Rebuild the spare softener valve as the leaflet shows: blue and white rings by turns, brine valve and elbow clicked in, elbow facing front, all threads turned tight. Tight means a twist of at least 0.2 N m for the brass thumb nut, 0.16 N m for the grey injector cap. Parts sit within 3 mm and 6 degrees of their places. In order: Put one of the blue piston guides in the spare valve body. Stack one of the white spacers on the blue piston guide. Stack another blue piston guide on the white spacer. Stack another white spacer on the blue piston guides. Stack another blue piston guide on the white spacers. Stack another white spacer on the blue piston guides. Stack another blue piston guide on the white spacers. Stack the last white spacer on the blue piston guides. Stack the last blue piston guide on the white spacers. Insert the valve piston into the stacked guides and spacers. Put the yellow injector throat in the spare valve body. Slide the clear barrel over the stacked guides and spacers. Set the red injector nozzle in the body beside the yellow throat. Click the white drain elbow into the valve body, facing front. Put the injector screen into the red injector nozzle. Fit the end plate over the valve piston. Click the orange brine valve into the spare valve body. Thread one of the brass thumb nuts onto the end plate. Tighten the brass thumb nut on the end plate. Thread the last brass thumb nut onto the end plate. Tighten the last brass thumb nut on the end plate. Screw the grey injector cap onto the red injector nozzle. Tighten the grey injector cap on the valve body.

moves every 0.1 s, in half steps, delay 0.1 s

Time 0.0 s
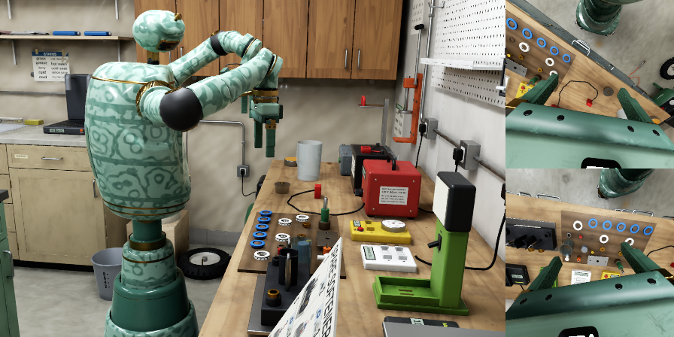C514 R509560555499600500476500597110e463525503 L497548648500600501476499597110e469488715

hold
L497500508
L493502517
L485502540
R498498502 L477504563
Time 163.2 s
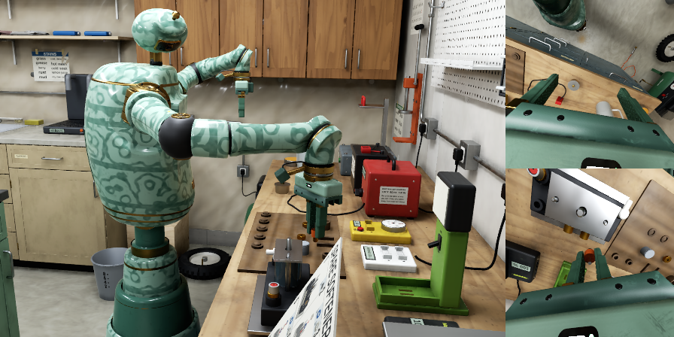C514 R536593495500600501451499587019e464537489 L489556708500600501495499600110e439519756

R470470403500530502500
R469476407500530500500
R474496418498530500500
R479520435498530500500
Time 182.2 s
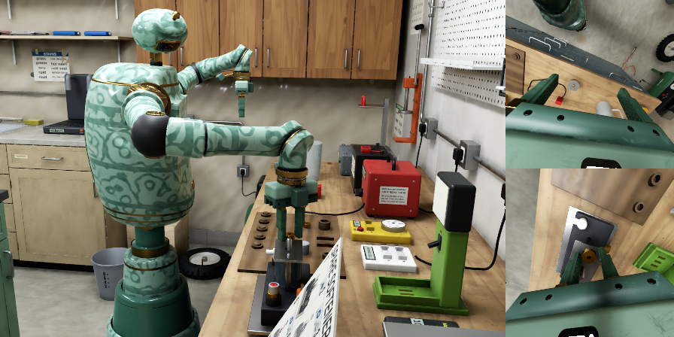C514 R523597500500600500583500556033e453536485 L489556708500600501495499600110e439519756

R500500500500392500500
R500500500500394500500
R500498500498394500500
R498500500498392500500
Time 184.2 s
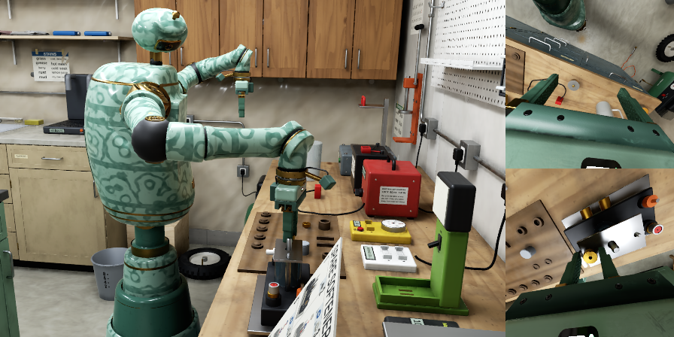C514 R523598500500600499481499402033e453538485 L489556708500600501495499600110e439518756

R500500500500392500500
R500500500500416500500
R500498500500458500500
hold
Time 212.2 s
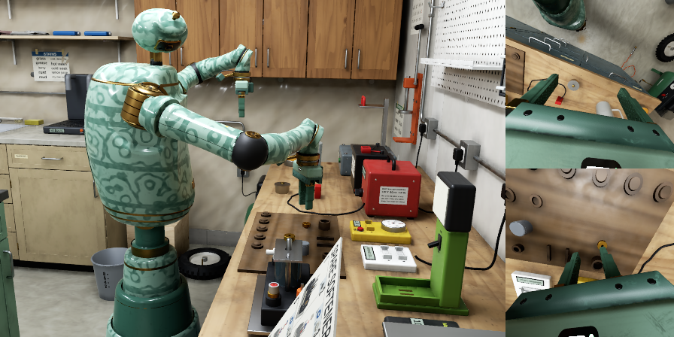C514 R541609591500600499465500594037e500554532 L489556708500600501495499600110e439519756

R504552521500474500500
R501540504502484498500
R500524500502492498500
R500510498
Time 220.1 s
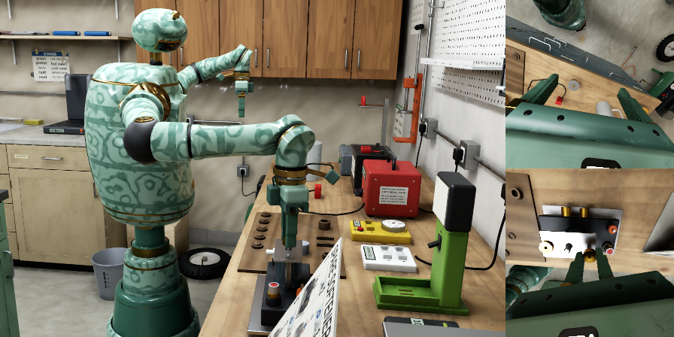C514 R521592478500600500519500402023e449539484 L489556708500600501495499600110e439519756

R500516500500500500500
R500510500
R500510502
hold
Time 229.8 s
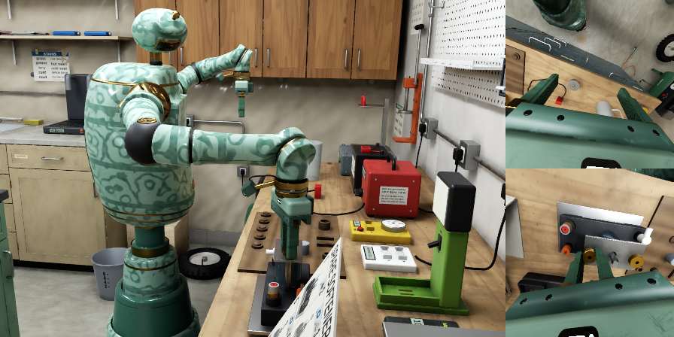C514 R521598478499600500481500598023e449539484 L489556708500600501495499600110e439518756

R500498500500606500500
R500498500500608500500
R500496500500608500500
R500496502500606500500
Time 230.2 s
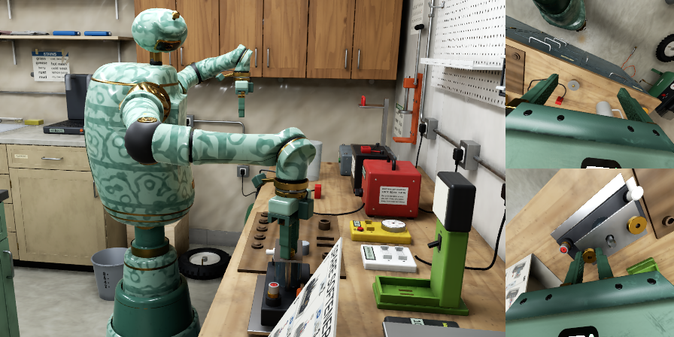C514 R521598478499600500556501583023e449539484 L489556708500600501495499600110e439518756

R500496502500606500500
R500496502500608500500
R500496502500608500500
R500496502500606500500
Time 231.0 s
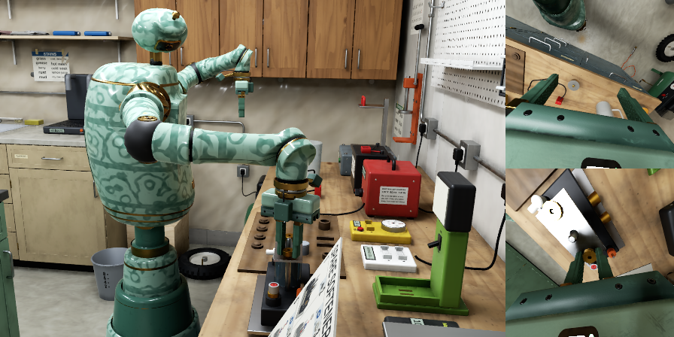C514 R521598478499600500586501449023e449538484 L489556708500600501495499600110e439518756

hold
R500496502500500500510
hold
hold
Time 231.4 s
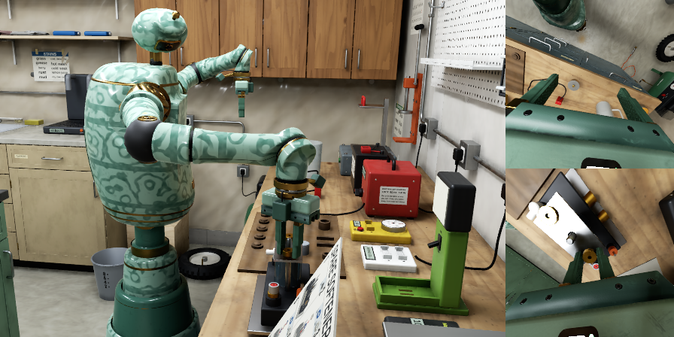C514 R521597479499600500583501445033e449538484 L489556708500600501495499600110e439518756

hold
R500500498500492500500
R500500498500456500500
R498500500500418500500
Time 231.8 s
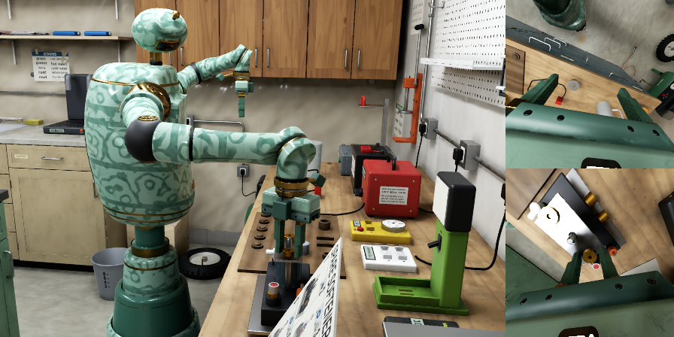C514 R521597479499600500585501447033e449538484 L489556708500600501495499600110e439518756

R498500500500398500500
R498500500500394500500
R500500500500392500500
R500498500500392500500
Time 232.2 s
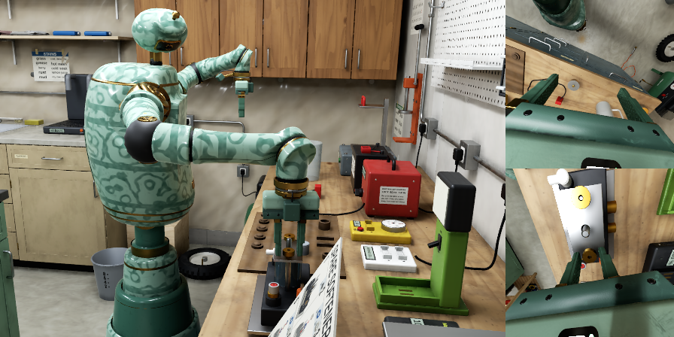C514 R521597478499600500599501511033e449538484 L489556708500600501495499600110e439518756

R500498500500394500500
R498500500500394500500
R498500500500394500500e498496500
R500498500500392500500
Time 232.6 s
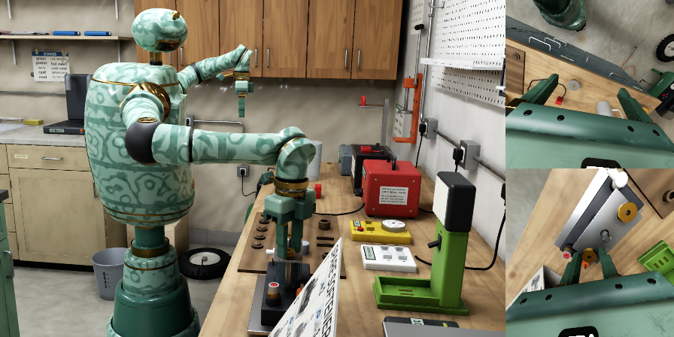C514 R521597478500600500562500578033e449539484 L489556708500600501495499600110e439518756

R500498500500392500500
R498500502500394500500
R498500500500394500500
R500500500500394500500
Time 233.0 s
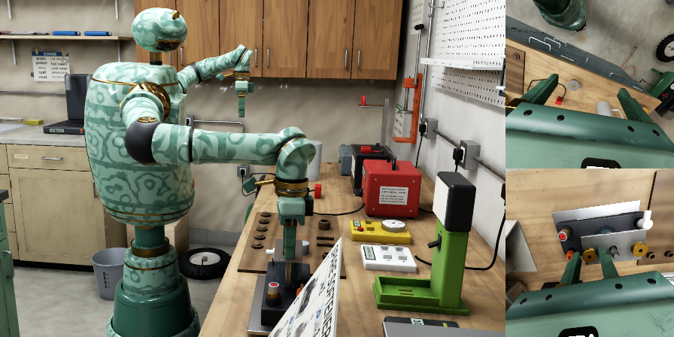C514 R521597479499600500488500599033e449539484 L489556708499600501495499600110e439518756

R500500500500392500500
R500500500498392500500
R500498500498394500500
R500500502500394500500
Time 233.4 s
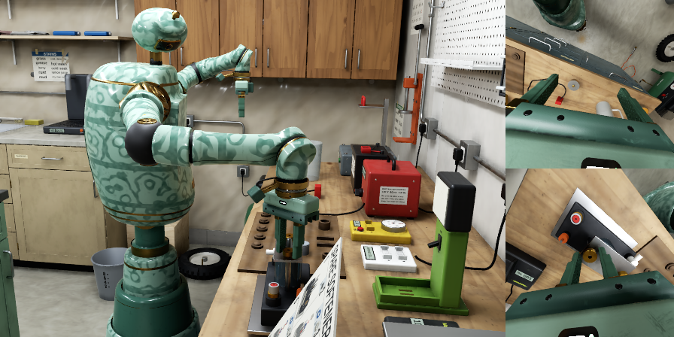C514 R521597478499600500421499562033e449539484 L489556708500600501495499600110e439518756

R500498500500394500500
R498500500500394500500
R498500500500392500500
R500500500500392500500
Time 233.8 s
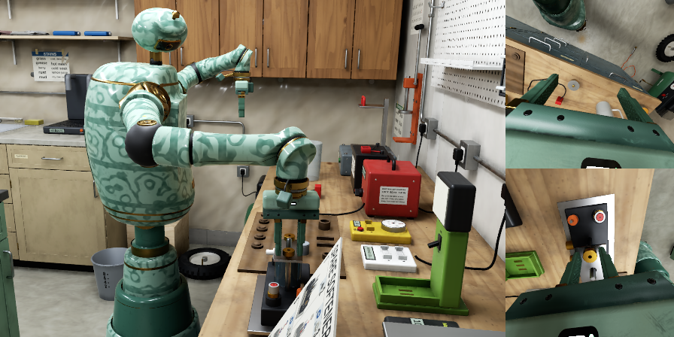C514 R521597478499600500401499489033e449540484 L489556708500600501495499600110e438518756

R500498500500394500500e498498500
R500498500500394500500
R500498500500394500500
R498500500500392500500
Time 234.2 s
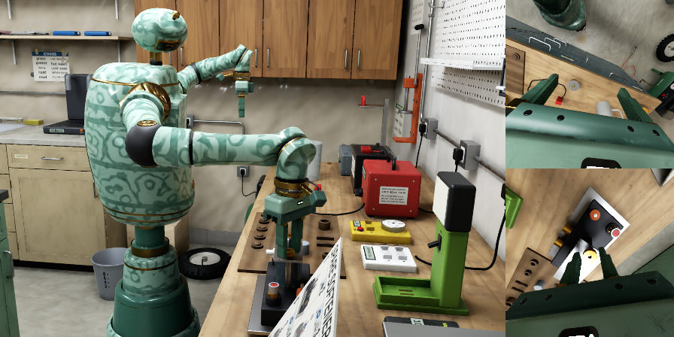C514 R521597478499600500438499422033e449540484 L489556708499600501495499600110e439519756

R498500500500392498500
R498500500500400500500
R500498500500438500500
R500500500500476500500
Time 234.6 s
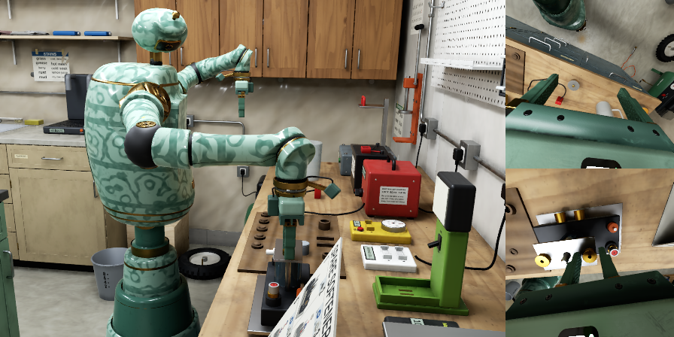C514 R521597478499600500510500401033e449541484 L489556708500600501495499600110e439518756

hold
R500498500500502500484
hold
hold
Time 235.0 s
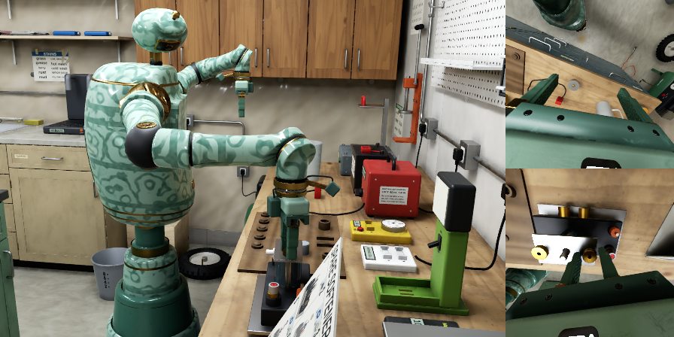C514 R521597478499600500520500402033e449541484 L489556708500600501495499600110e439518756

hold
R500500500500506500500
R500500500500542500500
R500500500500584500490
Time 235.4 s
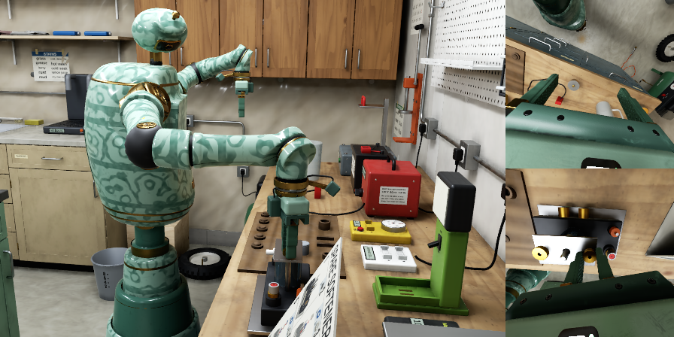C514 R521597478499600500518500402023e449541484 L489556708500600501495499600110e439518756

R500500500500604500500
R500500500500606500500
R500500500500606500500
R500500502500606500500
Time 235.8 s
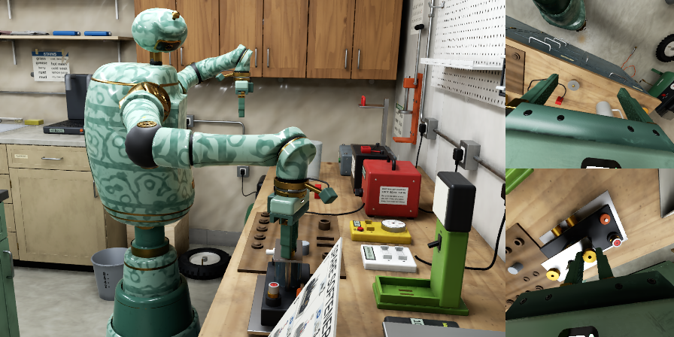C514 R521597478499600500452499412023e449541484 L489556708500600501495499600110e439518756

R500500502500608500500
R500500502500608500500
R500500502500606500500
R500500502500606500500
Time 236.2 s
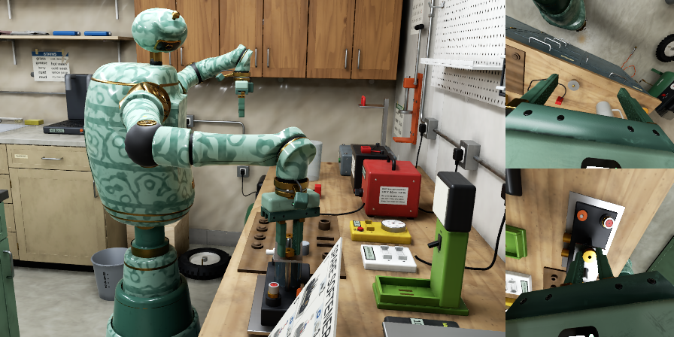C514 R521597478499600500404499472023e449540484 L489556708500600501495499600110e439518756

R500498502500608500500
R500498502500608500500
R500498502500606500500
R500498500500606500500
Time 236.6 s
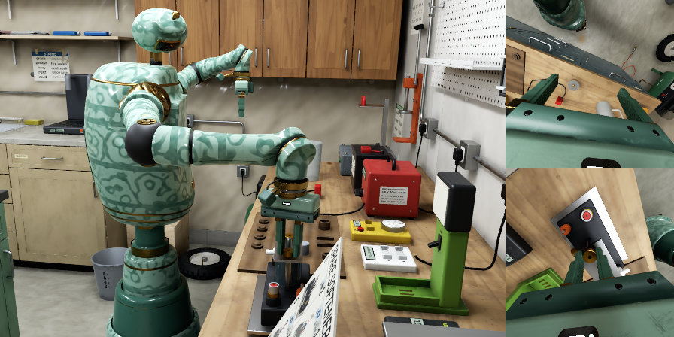C514 R521597478499600500412499548023e449539484 L489556708500600501495499600110e439518756

R500498500500606500500
R500498500500608500500
R500498500500608500500
R500498500500606500500
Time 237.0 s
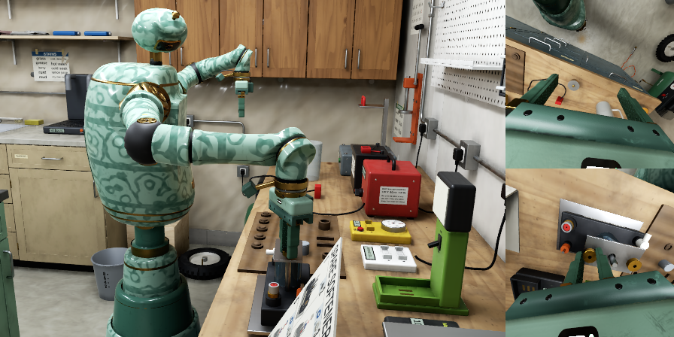C514 R521597478499600500471500596023e449539484 L489556708500600501495499600110e439518756

R500498500500606500500
R500498500500608500500
R500498500500608500500
R500498500500606500500
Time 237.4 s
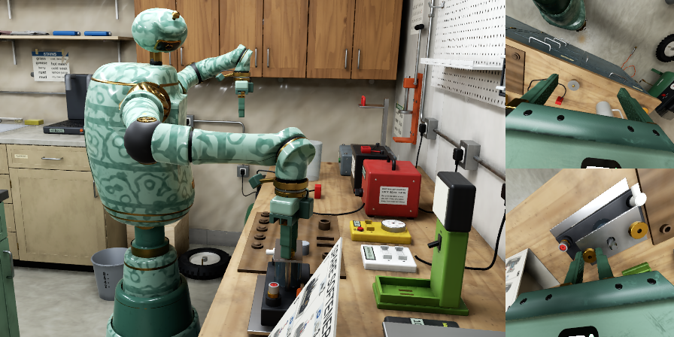C514 R521597478500600500548500588023e449539484 L489556708500600501495499600110e439518756

R500498500500606500500
R500498500500608500500
R500498500500608500500
R500498500500606500500
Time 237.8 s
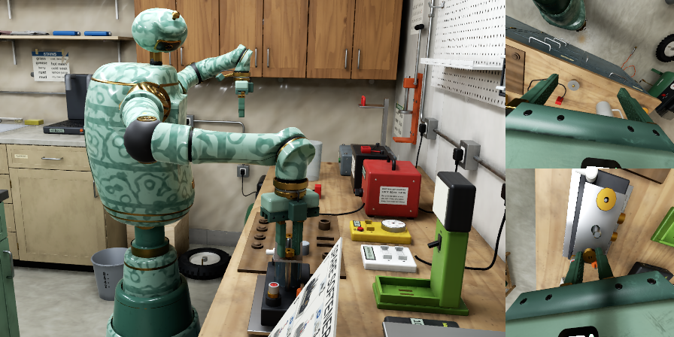C514 R521597478500600500596500529023e449538484 L489556708500600501495499600110e439518756

R500498500500606500500
R500498500500600500500
R500498500500564500500
R500498500500524500500
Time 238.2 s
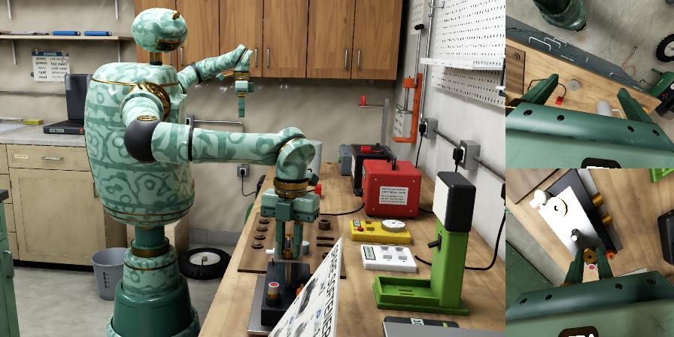C514 R521598478500600500589500454023e449538484 L489556708500600501495499600110e439518756

hold
hold
R500498500500500500510
hold
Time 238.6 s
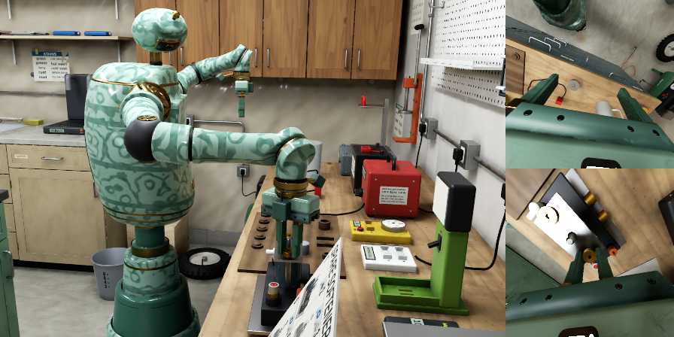C514 R521598478500600500583500445023e449538484 L489556708500600501495499600110e439518756

hold
hold
R498500500500492500500
R498500500500456500500
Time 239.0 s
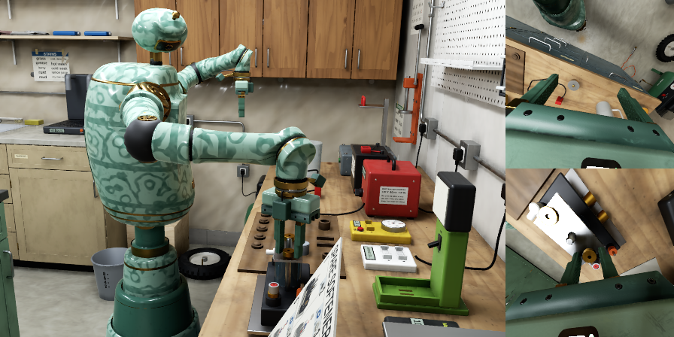C514 R521597478500600500584500445033e449538484 L489556708500600501495499600110e439518756

R500498500500418500500
R500498502500398500500
R500500502500394500500
R498500500500392500500
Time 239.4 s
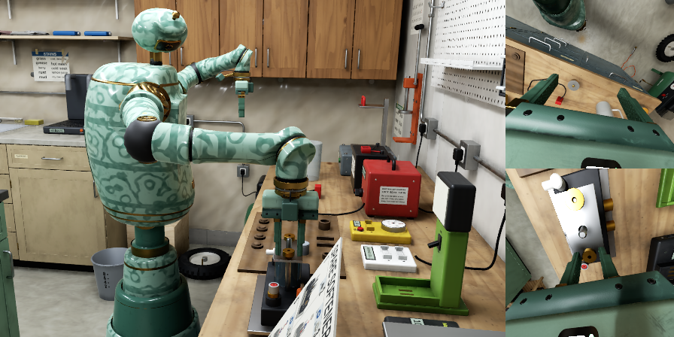C514 R521597479500600500600500502033e449538484 L489556708500600501495499600110e439518756

R498500500500392500500
R498500500500394502500
R500498500500394500500
R500498500500394500500e500498500
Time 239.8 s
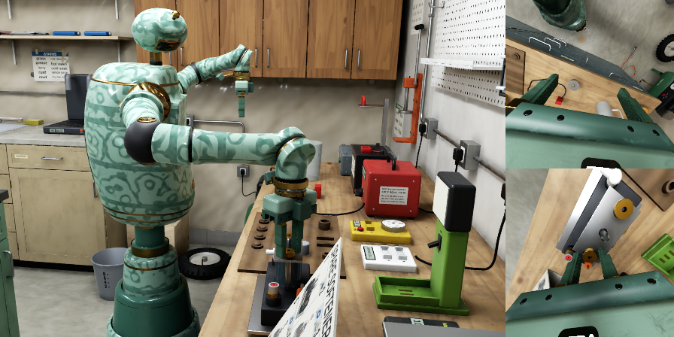C514 R521597479499600500570500572033e449539484 L489556708500600501495499600110e439518756

R500500500500392500500
R500500500500392500500
R498500500500394500500
R498498500498394500500
